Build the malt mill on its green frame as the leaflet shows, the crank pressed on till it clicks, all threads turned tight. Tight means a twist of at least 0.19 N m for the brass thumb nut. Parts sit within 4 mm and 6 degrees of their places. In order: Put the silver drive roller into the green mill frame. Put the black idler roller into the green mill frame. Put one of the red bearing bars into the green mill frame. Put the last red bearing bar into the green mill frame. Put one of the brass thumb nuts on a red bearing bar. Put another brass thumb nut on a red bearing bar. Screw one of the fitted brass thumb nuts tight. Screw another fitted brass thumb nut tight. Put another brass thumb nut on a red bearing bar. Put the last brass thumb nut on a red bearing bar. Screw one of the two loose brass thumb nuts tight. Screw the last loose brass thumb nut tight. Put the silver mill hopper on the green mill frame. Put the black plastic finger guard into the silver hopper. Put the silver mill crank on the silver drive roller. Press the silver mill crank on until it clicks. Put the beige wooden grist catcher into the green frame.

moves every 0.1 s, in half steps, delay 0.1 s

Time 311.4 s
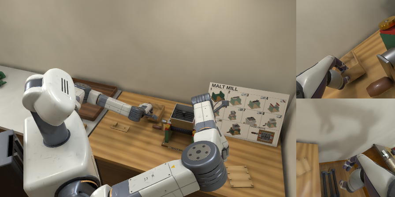C538 R557686393500600500544500410035t515522625i524572625m506572626r490541566l479539560e526623337 L491746515511595529466531411001t516461623i524446625m507445625r490457556l478458551e399686500

L500512500
L500510500
L498510499
L500508500
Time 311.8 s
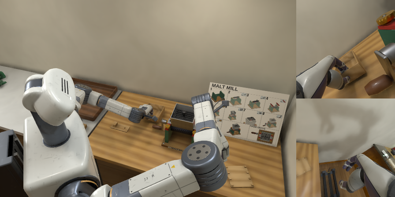C538 R557686393500600500544500410035t515522625i524572625m506572626r490541566l479539560e526623337 L491749515511595529466531411001t516461623i524446625m507445625r490457556l478458551e400687500

L500510500
L500510500
L500510500
L500510500
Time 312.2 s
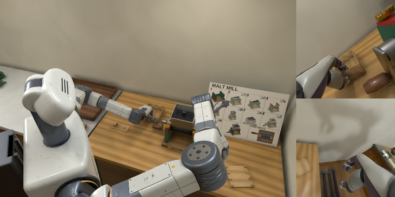C538 R557686393500600500544500410035t515522625i524572625m506572626r490541566l479539560e526623337 L491751515511595529466531411000t516461623i524446625m507446625r490457556l478458551e400688499

hold
hold
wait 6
Lt501490497i498505498m499506497
L500500500499500502500t500498499i500501499m500501499
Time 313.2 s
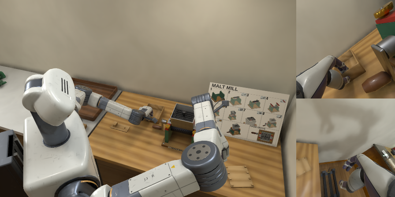C538 R557686393500600500544500410035t515522625i524572625m506572626r490541566l479539560e526623337 L491751515511595529466531411000t516461624i524446625m507446625r490457556l478458551e400688499

Lt500502500i500498500m500498500
Lt500503500i500497500m500497500
Lt500506500i500492500m500492500r500500501l500500501
Lt500515500i500485500m500485500r500501502l501502503
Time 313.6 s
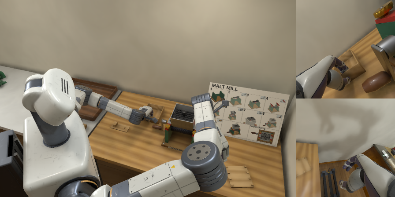C538 R557686393500600500544500410035t515522625i524572625m506572626r490541566l479539560e526623337 L491752515510595529466531411008t515465624i524442625m508442625r490457556l478458551e400688499

Lt500512500i500488500m499488500r500502506l500501503
Lr500501504l501502505
Ll500501503
Lr500500502
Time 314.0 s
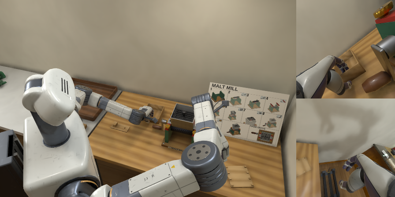C538 R557686393500600500544500410035t515522625i524572625m506572626r490541566l479539560e526623337 L491752515511595529466531411032t515477624i524430625m507430625r490459561l478461556e400688499

Lr500500502l500500502
Lr500500502
Lr500500502
Lr500500502l501500502
L500494500
L500476500
L500454500r500501501
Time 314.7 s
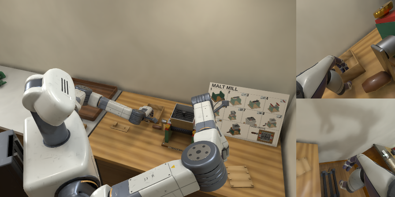C538 R557686393500600500544500410035t515522625i524572625m506572626r490541566l479539560e526623337 L491751515510595529466531411032t515477624i524430625m507430625r490459565l479461559e400687499

L502436499500506500500
L504426493500516500500
L510424488500532500500
L514426481500546500500
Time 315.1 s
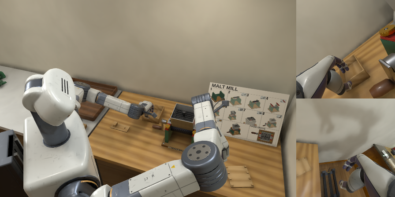C538 R557686393500600500544500410035t515522625i524572625m506572626r490541566l479539560e526623337 L492737514513595528459531414032t515477624i524430625m507430625r490460566l479461560e396680502

L516426475500554500500
L512432472500556500500
L509446476500558500500
L506466487498558499500
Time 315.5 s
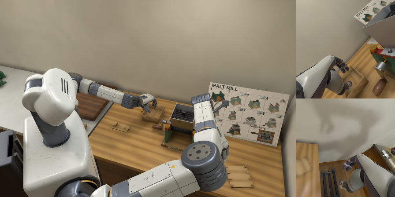C538 R557686393500600500544500410035t515522625i524572625m506572626r490541566l479539560e526623337 L495723509522595522430531436032t515477624i524430625m507430625r490460566l479461560e387666505

L502488513498558499500
L499504533498554499500
L494512536498542499500
L493514529498532499500
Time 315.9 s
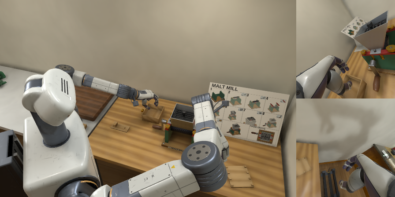C538 R557686393500600500544500410035t515522625i524572625m506572626r490541566l479539560e526623337 L496721511528595511410530468032t515477624i524430625m507430625r490460566l479461560e381657504

L493514525500528500500
L491514522500528500500
L490514520500524500500
L488516519500520500500
